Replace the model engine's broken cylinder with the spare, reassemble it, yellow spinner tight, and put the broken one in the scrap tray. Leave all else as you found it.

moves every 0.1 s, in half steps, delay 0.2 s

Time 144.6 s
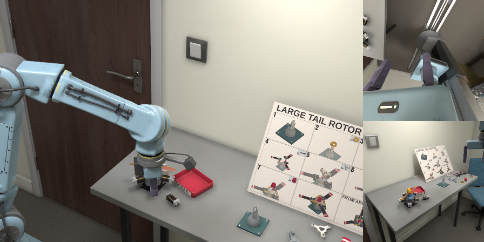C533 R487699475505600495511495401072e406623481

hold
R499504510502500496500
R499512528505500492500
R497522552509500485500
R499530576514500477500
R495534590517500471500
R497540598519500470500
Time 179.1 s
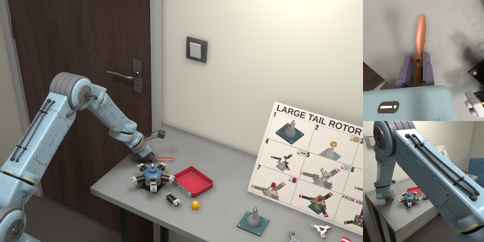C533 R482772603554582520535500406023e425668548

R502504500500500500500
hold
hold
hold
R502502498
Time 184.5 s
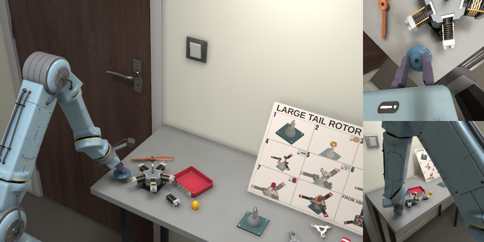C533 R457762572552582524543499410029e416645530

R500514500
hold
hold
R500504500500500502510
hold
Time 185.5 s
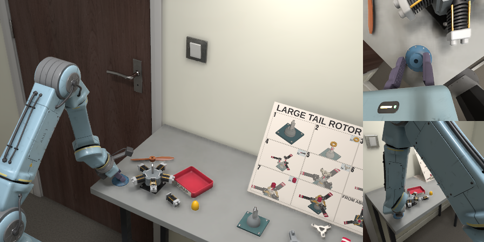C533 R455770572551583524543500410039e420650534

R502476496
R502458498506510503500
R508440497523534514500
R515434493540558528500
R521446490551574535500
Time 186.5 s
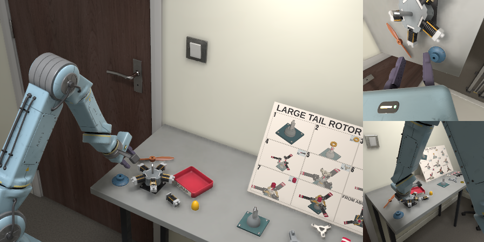C533 R462751568541586531460547421039e424638514

R521492490542586548500
R521492490540586548500
R521494492537586550500
R521496490537588552500
R521496490535586552500
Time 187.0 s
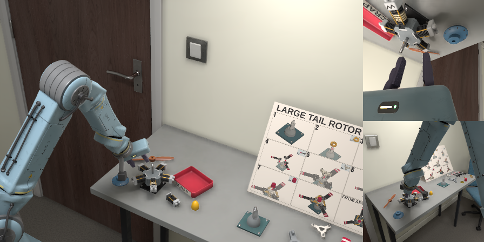C533 R467749566530588537405533500039e433638502

R521496490531586553500
R523498490529586555500e551520449
R523498490527586557500e551524447
R521498490525586557500e547524448
R519498490523586558500
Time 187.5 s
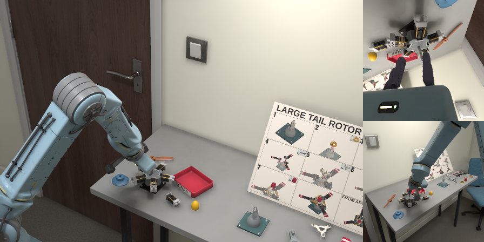C533 R473747563519588544437477574039e443640491

R521500490520586560500
R521502490518584560500
R521502490516584562500
R521504490514584564500
R521510490512584563500
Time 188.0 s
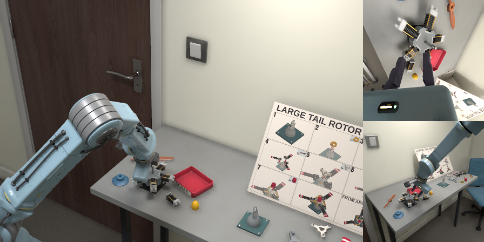C533 R479747560508586550531450581039e454647479

R521518490510582565500e533534475
R521530490508580565500e538540478
R521542492506572559500
R513552495502544538500
R506554497500520518500
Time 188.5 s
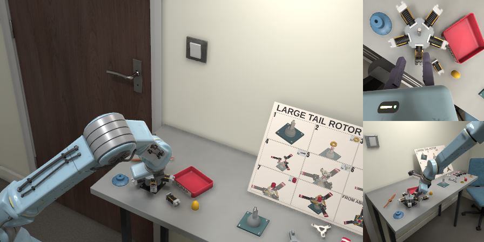C533 R484751558498584555594482530039e462655472

R500544498
R498530500
R500516500
R500506500500500500500
hold
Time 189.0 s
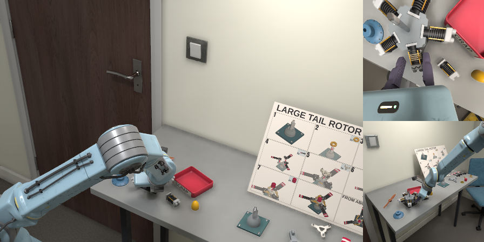C533 R486763557495582556600500508039e469664473

hold
R496500500500500500462
R492500499
R492498499
R498496500
R500484500
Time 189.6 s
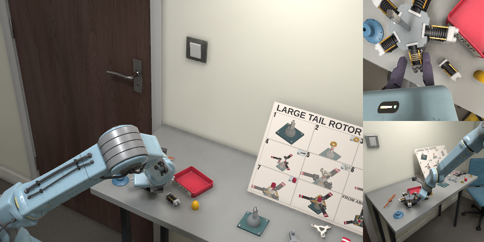C533 R485764557495582556600500508031e469664473

R500468500
R502452500
R508444505
R533448517500498500500
R561460530500496500500e511514507
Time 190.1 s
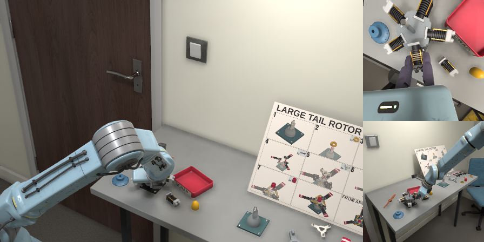C533 R485759557495582556600500508021e466659472

R581480540500494500500e530540519
R588500543500494500500
R590512543500494500500
R588520543500494498500
R573534535502496498500
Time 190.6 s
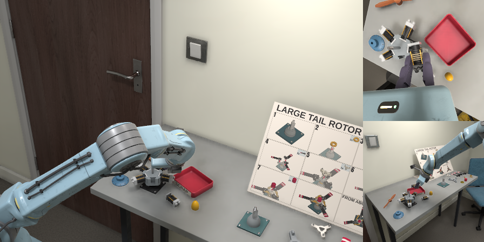C533 R499749564493582556599500512021e470665476

R558548528
R535548515500498500500
R513538507
R502520502
R500506500
